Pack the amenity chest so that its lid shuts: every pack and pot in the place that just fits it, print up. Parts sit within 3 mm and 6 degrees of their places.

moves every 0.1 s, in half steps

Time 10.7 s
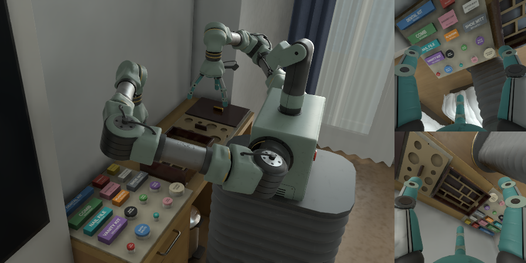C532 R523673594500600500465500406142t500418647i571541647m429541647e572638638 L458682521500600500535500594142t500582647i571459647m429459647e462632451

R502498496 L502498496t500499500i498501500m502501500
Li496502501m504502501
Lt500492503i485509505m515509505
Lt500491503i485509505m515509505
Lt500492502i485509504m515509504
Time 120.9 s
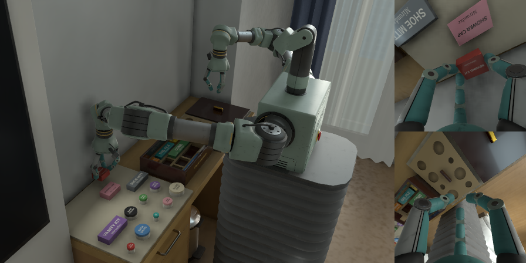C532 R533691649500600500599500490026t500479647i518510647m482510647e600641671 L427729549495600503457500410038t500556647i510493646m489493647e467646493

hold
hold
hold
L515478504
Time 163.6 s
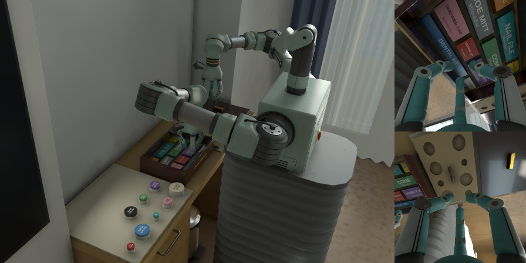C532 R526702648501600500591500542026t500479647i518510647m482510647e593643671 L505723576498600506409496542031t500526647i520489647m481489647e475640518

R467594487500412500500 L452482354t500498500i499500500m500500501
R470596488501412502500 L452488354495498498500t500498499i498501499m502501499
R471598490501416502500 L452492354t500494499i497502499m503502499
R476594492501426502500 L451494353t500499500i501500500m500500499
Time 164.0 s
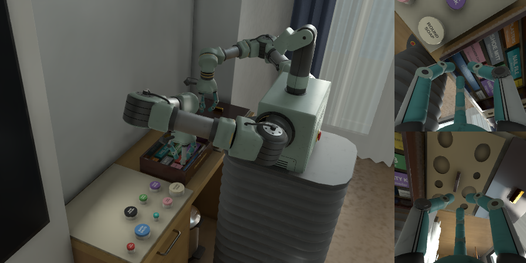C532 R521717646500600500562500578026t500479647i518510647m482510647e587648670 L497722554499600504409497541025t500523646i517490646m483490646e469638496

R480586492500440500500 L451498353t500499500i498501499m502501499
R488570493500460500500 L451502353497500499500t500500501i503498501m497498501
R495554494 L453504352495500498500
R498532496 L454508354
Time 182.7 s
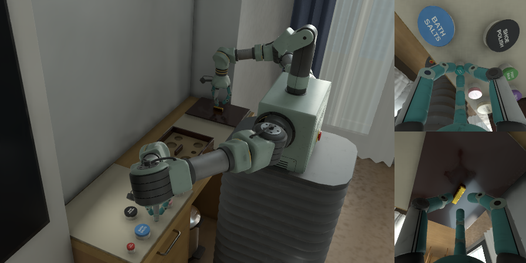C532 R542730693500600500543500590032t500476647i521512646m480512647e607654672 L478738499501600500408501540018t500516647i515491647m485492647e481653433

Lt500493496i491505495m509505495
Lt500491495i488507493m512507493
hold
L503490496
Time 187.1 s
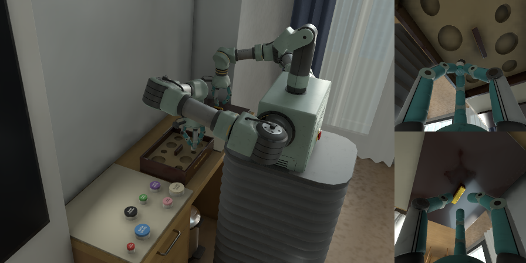C532 R542730693500600500543500590032t500476647i521512646m480512647e607654672 L509725588501600499408502540015t500515646i514492646m487493646e479641528

L503518507
Li490507494
hold
hold
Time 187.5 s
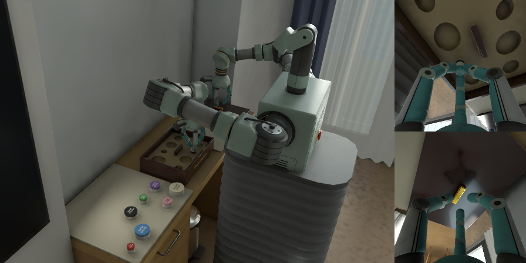C532 R542730693500600500543500590032t500476647i521512646m480512647e607654672 L509727588501600500408501540015t500515646i514492646m487493646e480643529

hold
L504502498503500501500
L504506498
L504510498
L503510496
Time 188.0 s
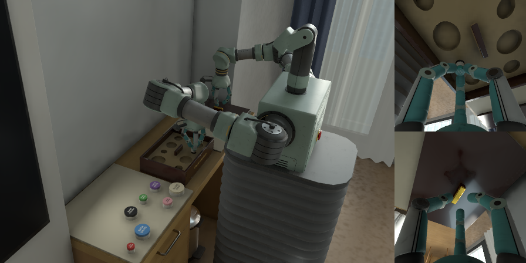C532 R542730693500600500543500590032t500476647i521512646m480512647e607654672 L510728589501600501408501540015t500515646i514493646m487493646e480643529

L503512496
L501512497
L501512497
L501510497
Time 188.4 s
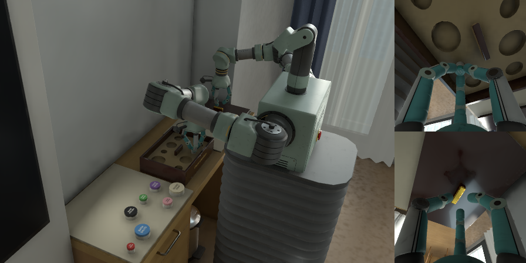C532 R542730693500600500543500590032t500476647i521512646m480512647e607654672 L510730589501600501408501540015t500515646i514493646m487493646e480645529

L501506497
hold
L501500497
hold
hold
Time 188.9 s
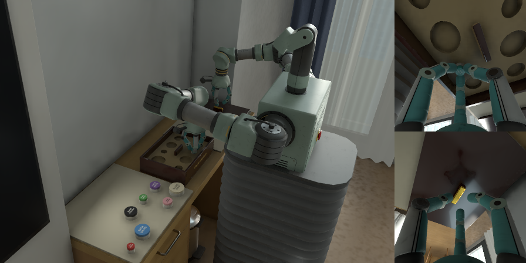C532 R542730693500600500543500590032t500476647i521512646m480512647e607654672 L510731589501600501408500540015t500515646i514493646m487493646e479646529

Lt500496498i495503497m505503497
Lt500501500i499500500m501500500
Lt500501500i501499500m499499500
Lt500502500i502499500m498499500
hold
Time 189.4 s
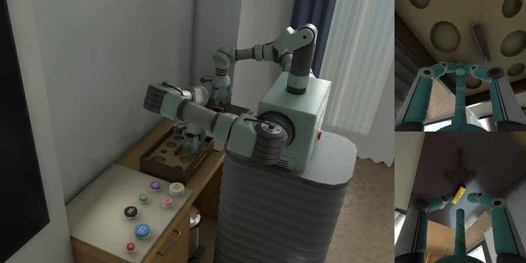C532 R542730693500600500543500590032t500476647i521512646m480512647e607654672 L510731589501600501408500540019t500517646i516491646m485492646e479646529

hold
L501492497m499499500
L501480497t500501500
L497466486i501499500m499499500
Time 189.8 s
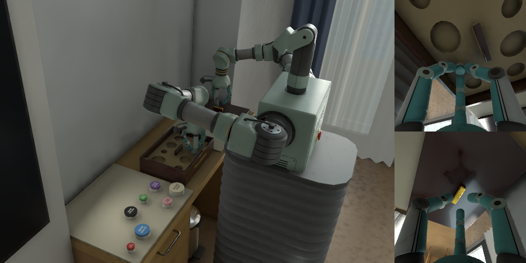C532 R542730693500600500543500590032t500476647i521512646m480512647e607654672 L510731589501600501408501540021t500518646i516491646m484491646e479646529

L489456468i501499501
L479454439500494500500t500501501e478456446
L467460409500488500500m499499501
L457470383500482500500t500501500
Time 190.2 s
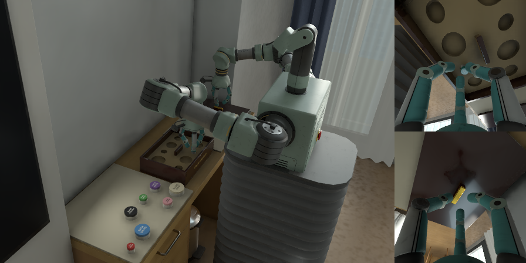C532 R542730693500600500543500590032t500476647i521512646m480512647e607654672 L507724582501600501407500538023t500520647i517490647m483490646e477639523

L451480366500478500500
L446490357499476498500
L446496351499474498500
L446498351499474498500
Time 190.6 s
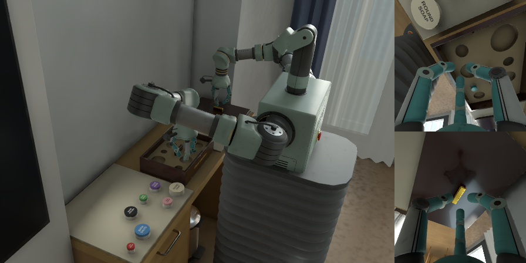C532 R542730693500600500543500590032t500476647i521512646m480512647e607654672 L499722561501600501404501527024t500520646i517490647m482490647e470636502

L446500351498472501500
L446502351498472501500
L446504351498472501500
L446506351498474501500
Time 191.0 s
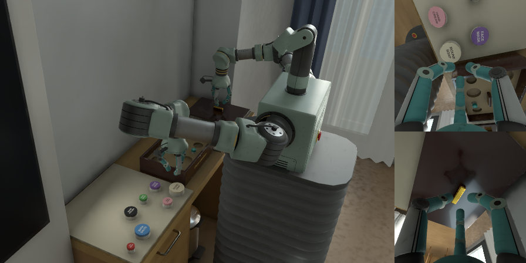C532 R542730693500600500543500590032t500476647i521512646m480512647e607654672 L490723539501600501401501512024t500520646i517490647m482490647e469636477

L446506351498474501500
L446508351497474499500
L446508351499474498500
L446510353500472500500
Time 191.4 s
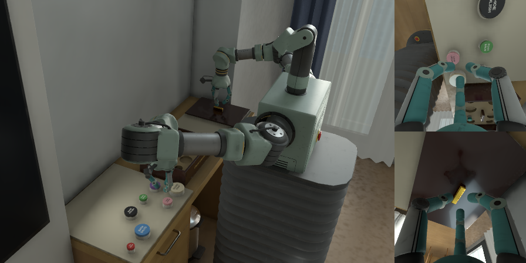C532 R542730693500600500543500590032t500476647i521512646m480512647e607654672 L481724516501600501400501498024t500520646i517490647m482490647e474639451

L446510353498472501500
L446512353498472501500e578546362
L446512351498472501500
L446514353498470501500
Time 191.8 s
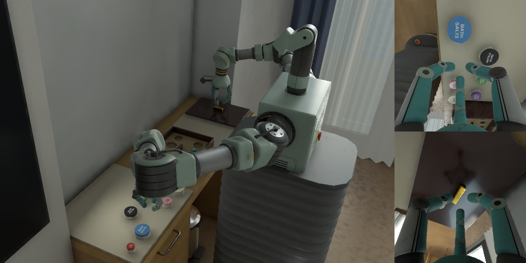C532 R542730693500600500543500590032t500476647i521512646m480512647e607654672 L473726494501600501401501483024t500520646i517490647m482490647e486645428

L447514354498470501500
L451516366498472501500
L456516381498474501500
L465518406498480501500
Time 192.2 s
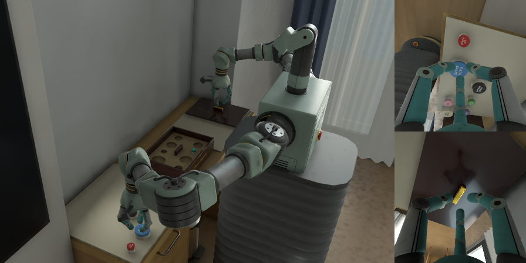C532 R542730693500600500543500590032t500476647i521512646m480512647e607654672 L464729473501600501405501469024t500520646i517490647m482490647e498651414

L475518430498486501500
L484516454
L492510475
hold
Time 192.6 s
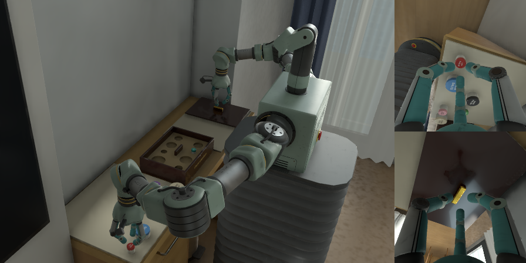C532 R541730693500600500543499590032t500476647i521512646m480512647e607654672 L461731464500600500407500463024t500520646i517490647m482490647e503653410

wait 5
L503496501
hold
hold
hold
L503510501t500504500i504498500m496498500
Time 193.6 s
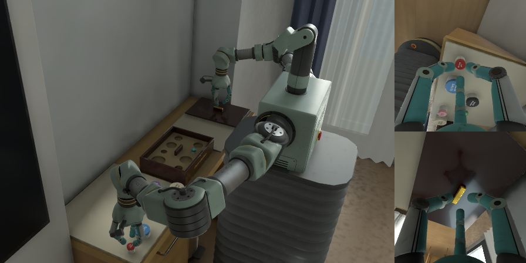C532 R541730693500600500543500590032t500476647i521512646m480512647e607654672 L461732464500600500407500463024t500520646i517490647m482490647e503653410

L503522501502498499500t500505500i504497500
L503532501
L502534499
L502526499501500502500
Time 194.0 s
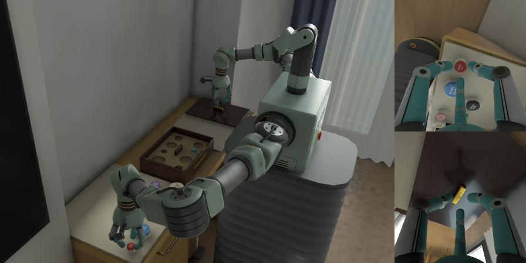C532 R542730693500600500543500590032t500476647i521512646m480512647e607654672 L461736464501600500407501462033t500525646i521487647m479488647e502653411

L502518499
hold
L502504499
hold
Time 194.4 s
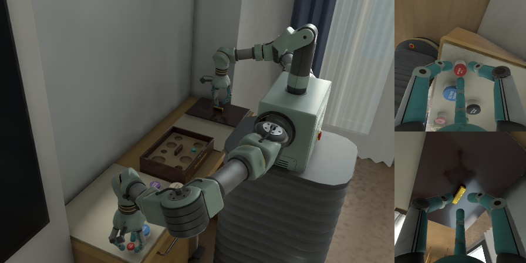C532 R541730693500600500543499590032t500476647i521512646m480512647e607654672 L461738464500600501407500462034t500525646i521487647m479488647e501654411

hold
L502498499
hold
Lt500496501i496503500m505503500
hold
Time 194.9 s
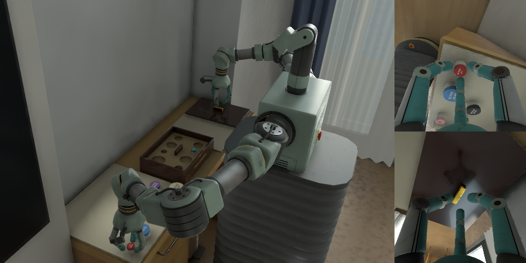C532 R542730693500600500543499590032t500476647i521512646m480512647e607654672 L461738464500600501407500462030t500523647i520488647m480489647e501654411

Lt500495500i495503500m505503500
Lt500494500i495503500m504502500
Lt500495498i495503498m505503498
Lt500493496i491505495m509505495
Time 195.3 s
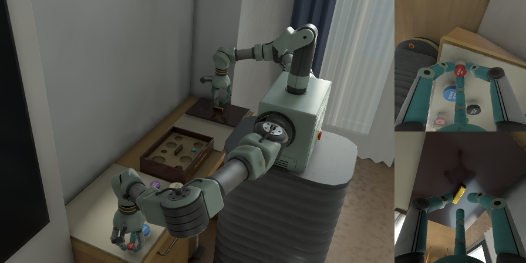C532 R542730693500600500543499590032t500476647i521512646m480512647e607654672 L461738464500600501407500462022t500519647i516490647m484491647e501654411

L502496499t500492496i490506494m510506494
L502490499t500493497i492505495m509505495
L502478499i493505496m508505496
L502464499
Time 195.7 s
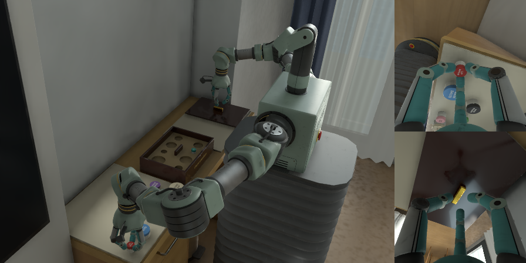C532 R541730693500600500543499590032t500476647i521512646m480512647e607654672 L461737464500600501407500462020t500519646i516491646m485492646e502654411

L502452499
L502448499
L502448499
L502462499
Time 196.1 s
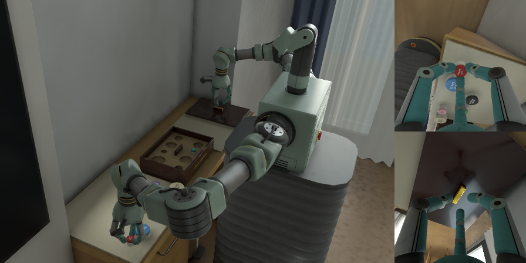C532 R542730693500600500543500590032t500476647i521512646m480512647e607654672 L461730464500600501407500462020t500519646i516491646m485492646e503653410

hold
hold
hold
hold
L503482516
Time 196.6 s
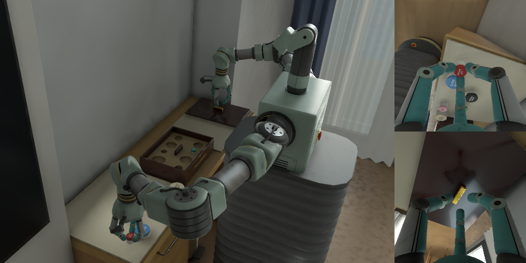C532 R541730693500600500543499590032t500476647i521512646m480512647e607654672 L461728464500600501407500462020t500519646i516491646m485492646e504653409

L507468537
L512458570
L516458597
L519464622
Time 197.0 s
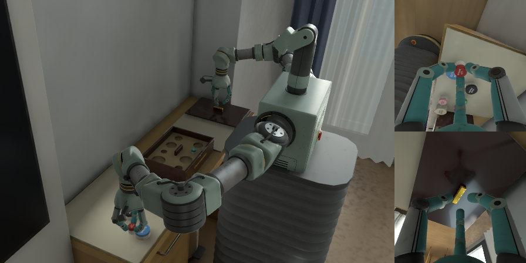C532 R542730692500600500543499590032t500476647i521512646m480512647e607654672 L462723472500600501407500462020t500519646i516491646m485492646e499650413

L522470638
L524478646
L525484652e408460622
L526488654
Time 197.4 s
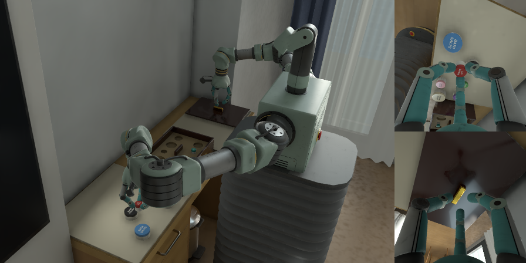C532 R541730693501600500543499590032t500476647i521512646m480512647e607654672 L465719494500600500407500462020t500519646i516491646m485492646e486645428

L526490654
L526492654
L526494654
L526496654502500499500
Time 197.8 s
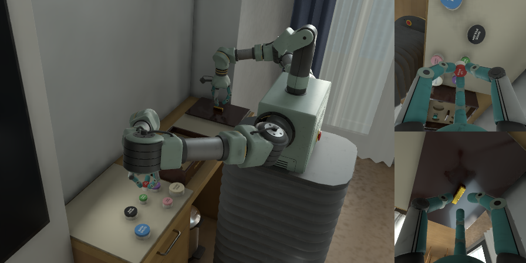C532 R542730693500600500543500590032t500476647i521512646m480512647e607654672 L468718518500600500407500462020t500519646i516491646m485492646e474640450

L526498654
L526500654
L526500654
L525502652
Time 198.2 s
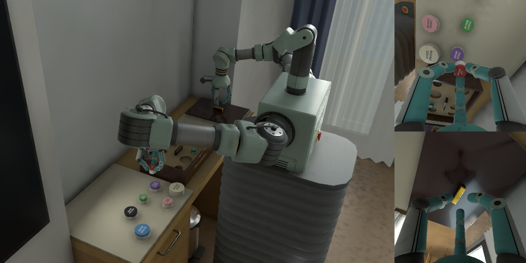C532 R542730693500600500543500590032t500476647i521512646m480512647e607654672 L472719542500600500407500462020t500519646i516491646m485492646e468638474

L525504652
L525506652
L524510651
L523514644
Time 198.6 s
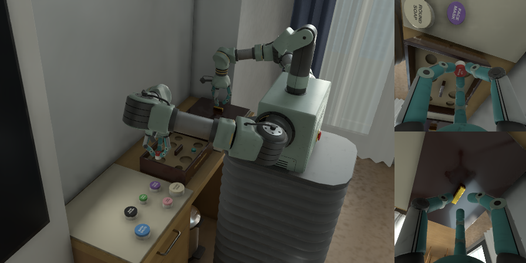C532 R542730693500600500543500590032t500476647i521512646m480512647e607654672 L475720566500600500407500462020t500519646i516491646m485492646e469639498

L522518632t500492497i491505496m509505496
L520524610t500491496i490505495m510506495e533530613
L515528586t500490496i489506495m511506495
L511528555m511507494
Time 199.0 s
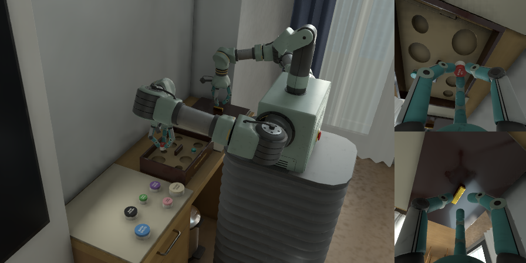C532 R542730693500600500543500590032t500476647i521512646m480512647e607654672 L478723585501600500407501462020t500518646i516491646m485491646e474643517

L505524529t500494497i493505497m508505496
L503516510
hold
hold
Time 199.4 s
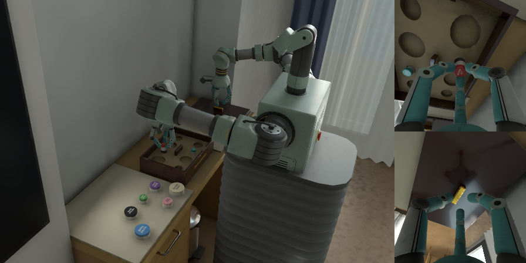C532 R542730693500600500543500590032t500476647i521512646m480512647e608654672 L479727589501600501407501462020t500519646i516491646m485491646e475646521

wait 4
L500496496
hold
hold
hold
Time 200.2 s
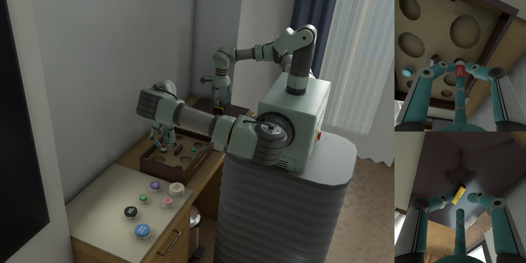C532 R542730693500600500543500590032t500476647i521512646m480512647e608654672 L479727588500600501407501462020t500519646i516491646m485491646e475646520

L502502495504500498500
L501506493507500497500
L501510493
L502512495
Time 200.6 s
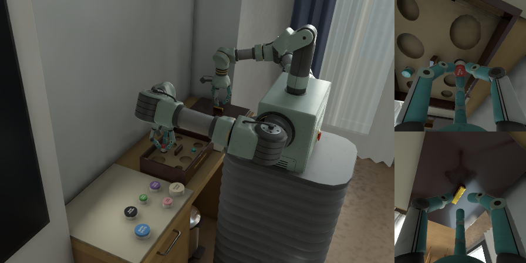C532 R542730693500600500543500590032t500476647i521512646m480512647e607654672 L479728588502600503407503462020t500519646i516491646m485491646e474647519

L503512496
L504512498
L501512497
L501510497
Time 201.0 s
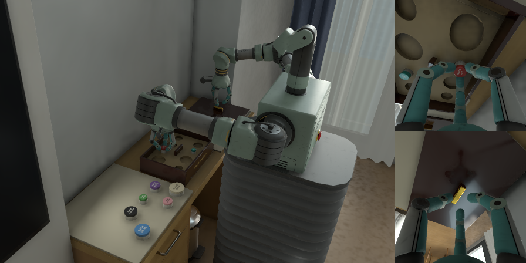C532 R542730693500600500543500590032t500476647i521512646m480512647e607654672 L479730588502600504407503462020t500519646i516491646m485491646e474649519

L501508497
L501504497
hold
hold
hold
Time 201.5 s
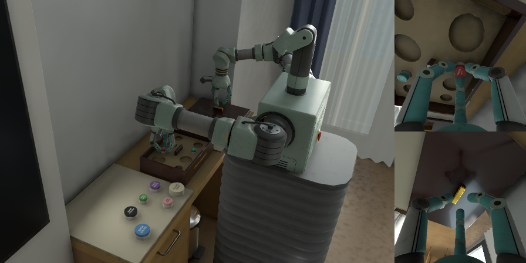C532 R542730693500600500543500590032t500476647i521512646m480512647e607654672 L479732588502600504407503462020t500519646i516491646m485491646e474650519

Lt500495498i494504497m506503497
Lt500498499i498501499m502501499
Lt500501500i501500500m499500500
Lt500502500i502499500m498499500
Lt500502500
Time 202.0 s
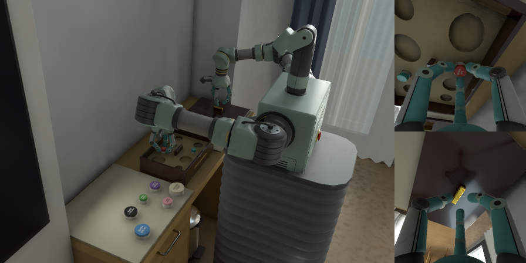C532 R542730693500600500543500590032t500476647i521512646m480512647e608654672 L479732588502600504407503462024t500521646i518490646m483490646e474650519

hold
L501496497m499499500
L501486497i501499500m498499500
L502472495
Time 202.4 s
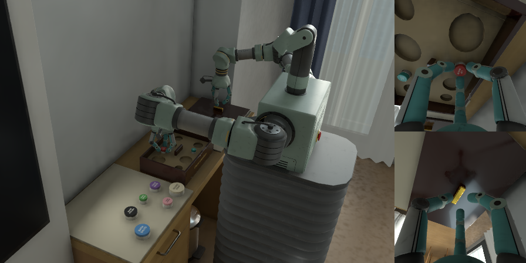C532 R542730693500600500543500590032t500476647i521512646m480512647e608654672 L479731588502600504407503462026t500521646i518489646m482489646e474650519

L498454483t500501500m498499500
L495440467500502500500
L488440435500508500500
L482448402500514500500i501500500
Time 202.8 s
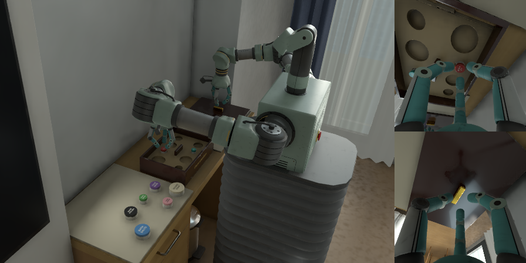C532 R542730693500600500543500590032t500476647i521512646m480512647e608654672 L478723583502600504407503464029t500522646i519489646m481489646e473645514

L477466374498520501500
L471482358498524501500
L472498349498526501500
L471508348498528501500e486508360
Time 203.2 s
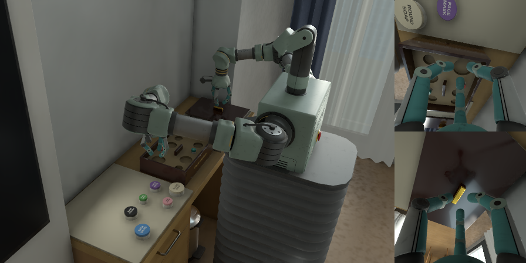C532 R542730693500600500543500590032t500476647i521512646m480512647e607654672 L473720562502600503403502476029t500522646i520489646m481489646e468642495

L471516348496528502500
L471522348496528502500
L472526351496528502500
L474532355496526502500
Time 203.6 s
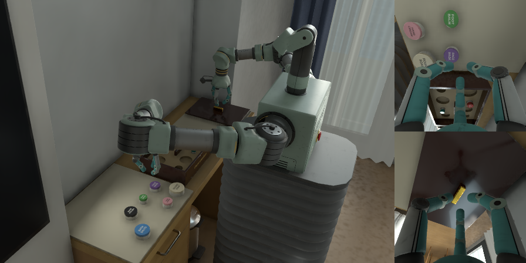C532 R542730693500600500543500590032t500476647i521512646m480512647e607654672 L468724539501600502400501490029t500522646i520489646m481489646e468644473

L477532371498524501500
L480532390499522503500
L485530418499516503500
L491528444
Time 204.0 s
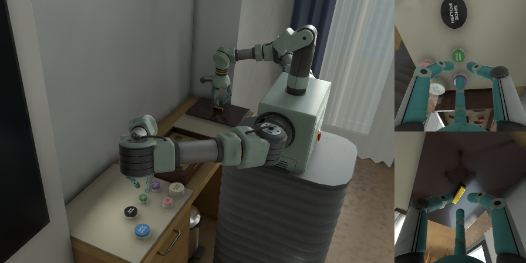C532 R542730693500600500543500590032t500476647i521512646m480512647e607654672 L465729523500600501400500502029t500522646i520489646m481489646e471650456

L496520469498506501500
hold
hold
hold
hold
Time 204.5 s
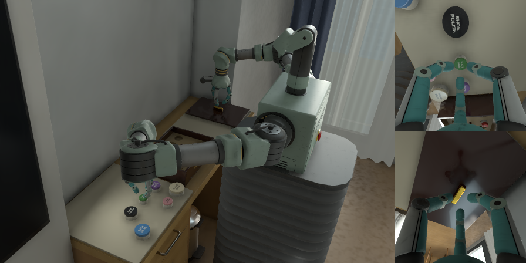C532 R542730693500600500543500590032t500476647i521512646m480512647e607654672 L465731520500600500400500503029t500522646i520489646m481489646e472652453

L498510496t500505500i504497500m496498500
L498522496502498499500
L499532498m496498500
L502534499
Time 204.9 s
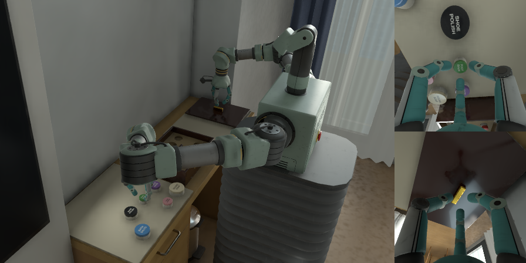C532 R542730693500600500543500590032t500476647i521512646m480512647e607654672 L465735520500600501400500503038t500527646i523486646m477487646e472653453

L502526499
L501518497
hold
hold
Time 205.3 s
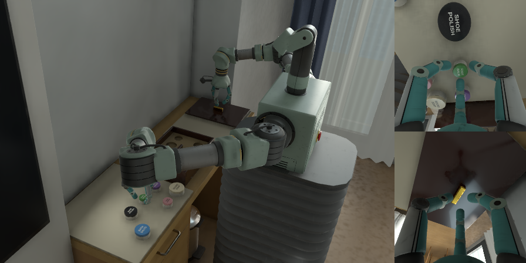C532 R542730693500600500543500590032t500476647i521512646m480512647e607654672 L464738520500600501400500503039t500527646i524486646m476486646e472656453

L501500497
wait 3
Lt500497500i497502500m503502500
Lt500496500i496502500m504502500
Li496502500m504502500
